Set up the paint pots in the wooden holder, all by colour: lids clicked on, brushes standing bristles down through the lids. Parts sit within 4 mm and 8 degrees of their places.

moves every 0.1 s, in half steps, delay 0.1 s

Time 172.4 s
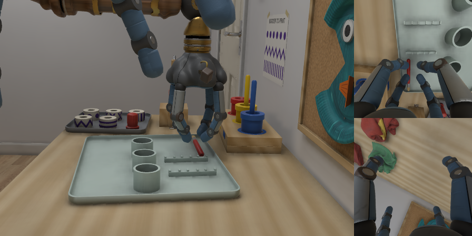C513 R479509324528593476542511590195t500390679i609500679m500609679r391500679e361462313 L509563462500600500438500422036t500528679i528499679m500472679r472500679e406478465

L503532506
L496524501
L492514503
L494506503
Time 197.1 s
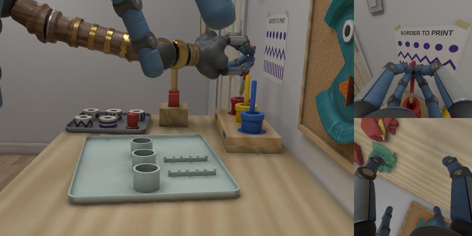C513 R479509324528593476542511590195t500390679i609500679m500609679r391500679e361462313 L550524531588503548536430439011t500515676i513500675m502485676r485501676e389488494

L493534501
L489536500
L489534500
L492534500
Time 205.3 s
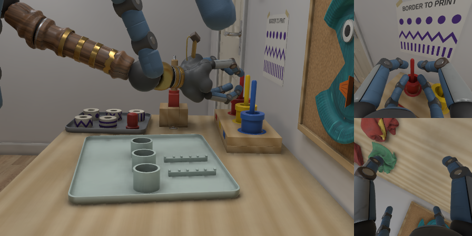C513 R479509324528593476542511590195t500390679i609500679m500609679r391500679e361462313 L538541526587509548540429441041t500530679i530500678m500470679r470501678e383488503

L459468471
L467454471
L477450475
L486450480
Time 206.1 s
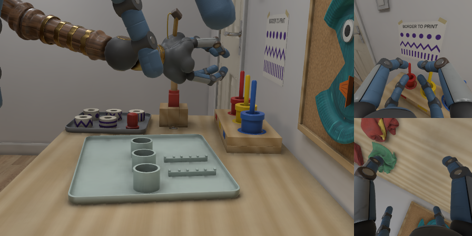C513 R479509324528593476542511590195t500390679i609500679m500609679r391500679e361462313 L526527516587509548540429441041t500530679i530500678m500470679r470500678e373487520

hold
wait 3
L497504475500502500500
L497512443501506499500
L495516417501510499500
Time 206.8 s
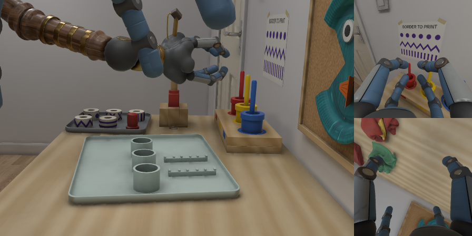C513 R479509325528593476542511590195t500390679i609500679m500609679r391500679e361462313 L526527514587509548539429441041t500530679i530500678m500470679r470500678e374487519

L494520404500510497500
L495522397501510496500
L498524400501512496500
L512528419500512497500
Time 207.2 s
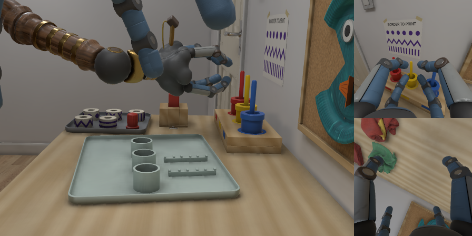C513 R479509324528593476542511590195t500390679i609500679m500609679r391500679e361462313 L526532493591506541533429437041t500530679i530500678m500470679r470500678e377488511

L526534442501512499500
L535534473501510499500
L537528497500508500500
L521516507
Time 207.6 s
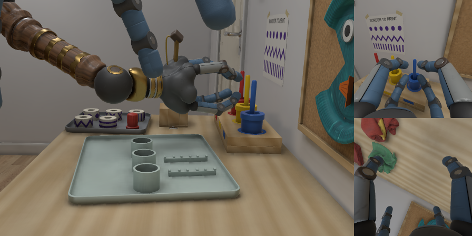C513 R479509324528593476542511590195t500390679i609500679m500609679r391500679e361462313 L531538479594503534526430434041t500530679i530500678m500470679r470500678e382488498

L504504507
hold
hold
hold
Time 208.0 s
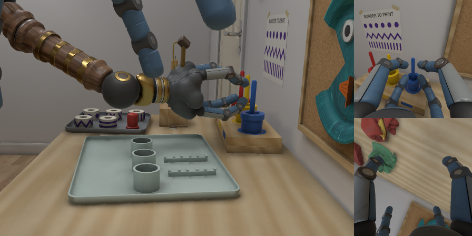C513 R479509324528593476542511590195t500390679i609500679m500609679r391500679e361462313 L534541480595504532525429434041t500530679i530500678m500470679r470500678e384488495

hold
L500500503
hold
L499498504
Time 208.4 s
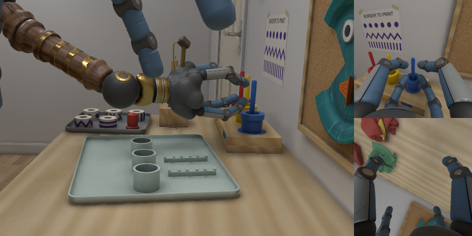C513 R479509324528593476542511590195t500390679i609500679m500609679r391500679e361462313 L535541479595504532525430434041t500530679i530500678m500470679r470500678e384488495

hold
hold
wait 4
L511500506t500499500r501500500
L526500511t500497499i496500499m500505498r504500499
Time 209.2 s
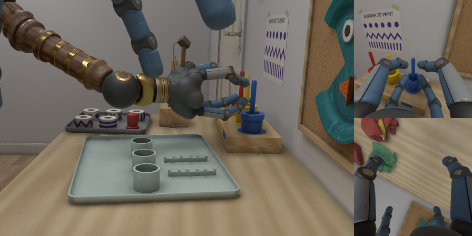C513 R479509324528593476542511590195t500390679i609500679m500609679r391500679e361462313 L535541480595504532525430434041t500530679i530500678m500470679r470500678e384488495

L530500513499500499500t500498500i499500500m500502500r501500500
L528500511t500499500i499500500m500501500r501500500
L523500508t500496499i495500498m500505498r505500498
L516498510t500501500i501500500m500500501r499500500
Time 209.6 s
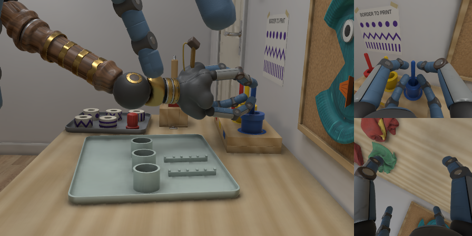C513 R479509324528593476542511590195t500390679i609500679m500609679r391500679e361462313 L541541482595503532525429434036t500528679i528500678m500472678r472500678e388487489

L507498507t500498499i497500499m500504499r503500499
Lt500501501i501500502m500499501r499500502
Lt500499500i499500500m500502499r501500500
Lt500497499i497500498m500504498r503500498
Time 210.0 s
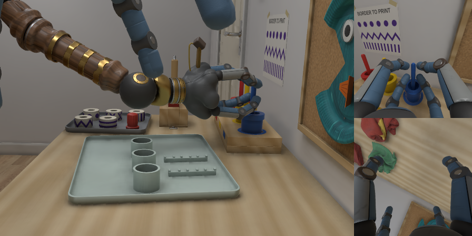C513 R479509324528593476542511590195t500390679i609500679m500609679r391500679e361462313 L544541483595503532525429434032t500527678i526500678m500475678r473500678e390487487

L499498501t500496501i497500501m500503501r503500501
Lt500497501i496500502r505500502
Lt500497501i498500502m500502502r502500502
Lt500495500i495500500m500504500r505500500
Lt500497499i496500498m500504498r504500498
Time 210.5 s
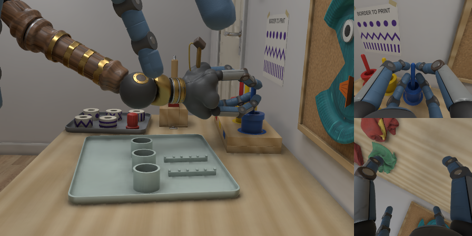C513 R479509324528593476542511590195t500390679i609500679m500609679r391500679e361462313 L544541483595503532525429434025t500522679i523500679m500478679r478500679e390487487

Lt500495497i491500496m500508496r509500496
hold
Li495502497m499505497r506499497
L499496501m498504498r504497498
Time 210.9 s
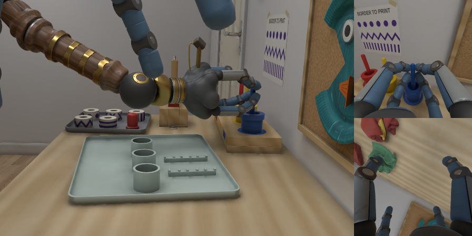C513 R479509324528593476542511590195t500390679i609500679m500609679r391500679e361462313 L544541483595503532525429434018t500519678i518498678m501482678r482502678e390487487

L499494501i496504498
L500494503r503496498
L501496504
L501502504
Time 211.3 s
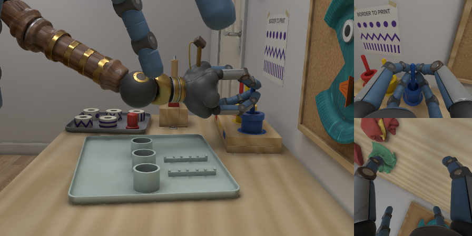C513 R479509324528593476542511590195t500390679i609500679m500609679r391500679e361462313 L544541483595503532525429434017t500519678i519498678m501482677r482502678e390487487

L500504503
L499502501
hold
Li495505498m496504498
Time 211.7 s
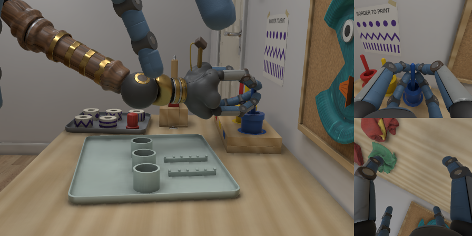C513 R479509324528593476542511590195t500390679i609500679m500609679r391500679e361462313 L544541483595503532525429434018t500519678i519498678m501482678r482501677e391487487

hold
hold
Lt500498499i498502499m498502499r502498499
Lt500499500i500499500m501500500r501500500
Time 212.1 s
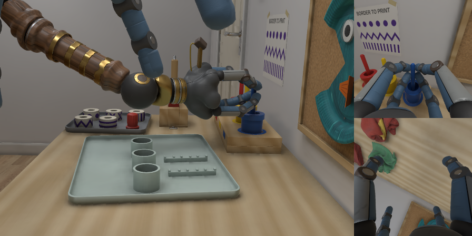C513 R479509324528593476542511590195t500390679i609500679m500609679r391500679e361462313 L544541483595503532525429434018t500519678i519499678m501482678r482501677e391487487

Lt500501500i501500500m500499500r499500500
Lt500502500i502501500m500498500r498500500
hold
Lm499499500
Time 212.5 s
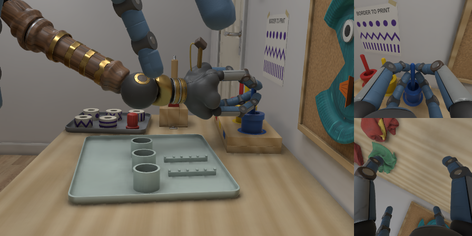C513 R479509324528593476542511590195t500390679i609500679m500609679r391500679e361462313 L544541483595503532525429434020t500520678i520498678m502480678r481502677e391487487

Lt500504500i505500500m499495500r495499500
Lt500507500i508501500m499492500r492499500
Lt500507500m499492501r492499501
Lt500504501i505501501
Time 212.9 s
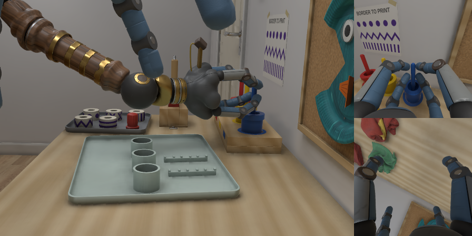C513 R479509324528593476542511590195t500390679i609500679m500609679r391500679e361462313 L544541483595503532525429434030t500525678i525499678m501476677r476501677e391487487

Lt500502501r497499501
hold
L489498500
L470498493
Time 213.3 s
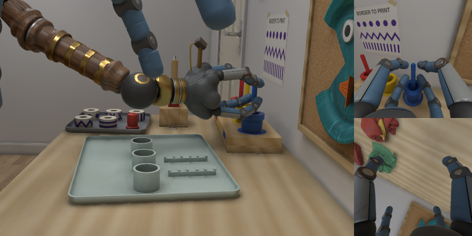C513 R479509324528593476542511590195t500390679i609500679m500609679r391500679e361462313 L544541483595503532525429434039t500529679i529500679m501471678r471500678e391487487

L453496488
L440496483
L439490482t500502500i502500500m499497501r497500501
L445482485
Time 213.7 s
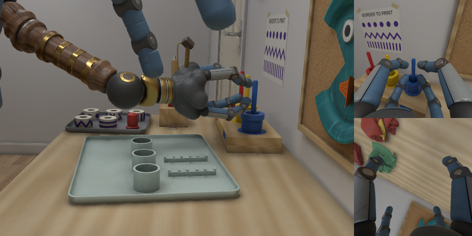C513 R479509324528593476542511590195t500390679i609500679m500609679r391500679e361462313 L535541480595504532525429434039t500529679i529500679m501471678r471500678e384488494

L452470486t500505500i505500500m500495500r495500500
L460458489m500496500
L469450492
L479450496
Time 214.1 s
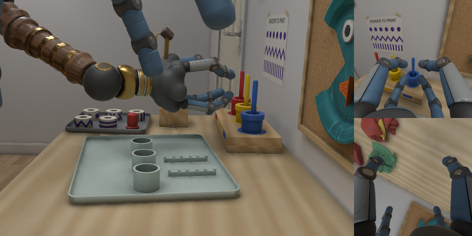C513 R479509324528593476542511590195t500390679i609500679m500609679r391500679e361462313 L524535476595504531525429434048t500534679i533500679m500466679r467500679e379488506

L487462499
L494484500501500499500
L499496501
hold
